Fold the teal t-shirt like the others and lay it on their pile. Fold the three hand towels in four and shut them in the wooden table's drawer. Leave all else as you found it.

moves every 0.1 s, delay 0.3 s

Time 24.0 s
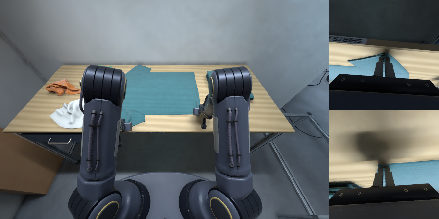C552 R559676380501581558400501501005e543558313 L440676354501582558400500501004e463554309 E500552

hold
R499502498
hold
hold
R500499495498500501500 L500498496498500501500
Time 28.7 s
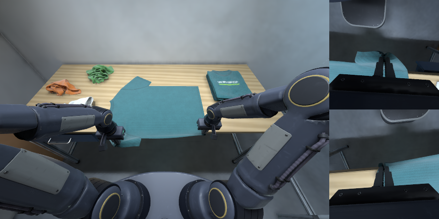C552 R557666335500600507400500501003e575544288 L440653316500600499400500501004e424536267 E500552

R500489510492499500500 L500480521494500500500
R500491510493500500500 L500481521494500500500
R500491510493500500500 L500482522494500500500
R500492511493500500500 L500484523494500500500
R500493512493500500500 L499486524495500500500
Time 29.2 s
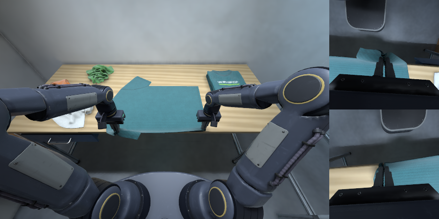C552 R557660340500600492400500501003e576546292 L441641327500599487400500501004e426537273 E500552

R501494513493500500500 L500487526495500500500
R500494512493500500500 L500489526494500500500
R500494512493500500500 L500490526494500500500
R500495512493500500500 L500490526495500500500
R500495512494500500500 L500489525495500500500
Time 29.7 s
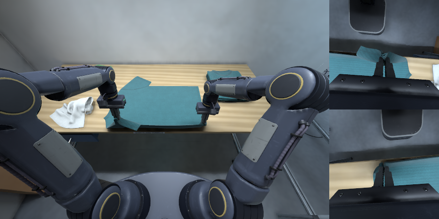C552 R557656347499598479400500501003e575551299 L441633340500597477400500501004e430540284 E500552

R500496509495500500500 L499492520496500500500
R500497506496500500500 L499495513497500500500
R500498502 L500497505
hold
R500499499 L500499499
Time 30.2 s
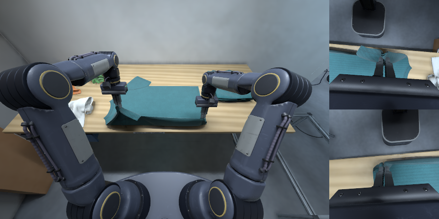C552 R557654353499594467400499501003e573557307 L441628353500594467400500501004e434547299 E500552

hold
hold
hold
hold
R500499498 L500499498
R500499497 L500499497 B502500500
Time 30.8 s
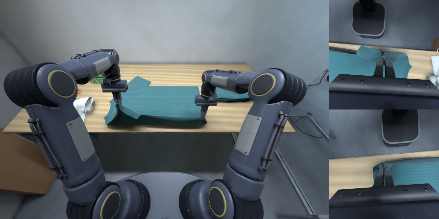C552 R557653354499594465400499501003e573558308 L441627355500594466400500501004e435548301 E500552

R500499496 L500499496 B503500500
R501499496 L500499495 B504500500
R501499494 L500499493 B505500500
R500499492 L500499492 B507500500
R500500491 L500499492 B508500500
R500500490 L500500491 B509500500
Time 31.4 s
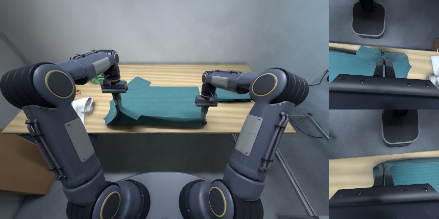C552 R557653353499594466400499501003e573557307 L441627354500594466400500501004e434547299 E500552

R501499489 L500500489 B510501500
R501499488 L500499488 B511501500
R500499487 L500499487 B512500500
R500499486 L501499486 B513500500
R501499485 L501499485 B514500500
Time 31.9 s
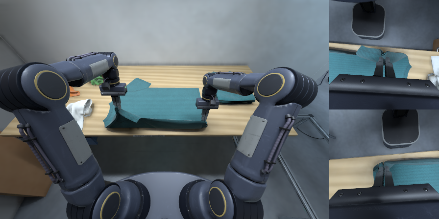C552 R557653348499594466400499501003e574555304 L441627349500594466400500501004e433545296 E500552

R500499485 L500499485 B515501500
R500500484 L500499484 B516501500
R500500484 L501499484 B516500500
R501499483 L501499483 B516500500
R502499482 L501499482 B516500500
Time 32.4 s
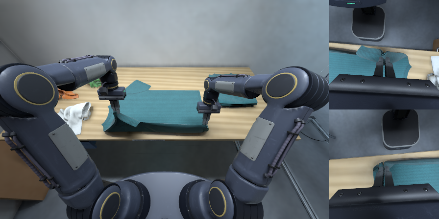C552 R557653342499594466400499501003e575552301 L441627343500594466400500501004e432542291 E500552

R501499482 L500500483 B516501500
R500499482 L500499482 B517501501
R500499483 L500499482 B517500501
R500499482 L501499482 B518500500
R501500482 L501499482 B518500500
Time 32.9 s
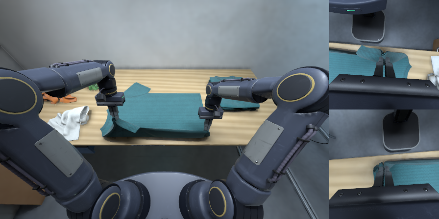C552 R558653332499594466400499501003e576548294 L441627333500594466400500501004e430539283 E500552

R501500482 L500499483 B517501500
R500499483 L500500483 B516501500
R500499482 L501499482 B516501500
R500499484 L501499484 B516500500
R501499484 L500499484 B516500500
